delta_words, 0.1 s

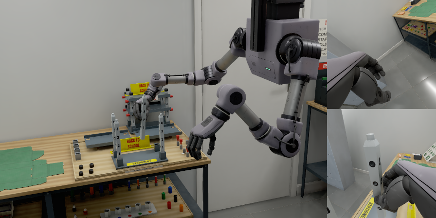R -137 662 1906, 9 78 -62, -91 -18 -37, 13, tips 15 31 124, 21 59 125, 5 58 125, -12 43 56, -28 40 51. L 113 554 1201, 0 100 0, 96 0 28, 38, tips 15 -21 124, 23 -73 125, 5 -73 125, -13 -74 122, -34 -74 109. Base. Camera 1738, -1 31 95, 100 4 0

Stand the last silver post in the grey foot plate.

R left 1 up 1 close 13t505537482i498480491m500483490r500500500l500500500 L left 1 open 1t500501500i500500500m500500500r500500500l500500500 B480516499
